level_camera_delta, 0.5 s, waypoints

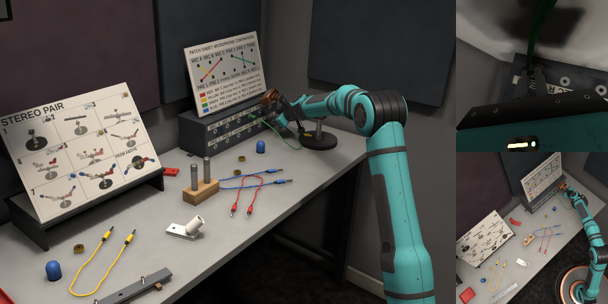R 200 742 1797, -43 54 72, -60 42 -68, 13. Base. Camera 790, 0 45 90, 100 0 0

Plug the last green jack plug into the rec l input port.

R493501506500500501488 B500501500
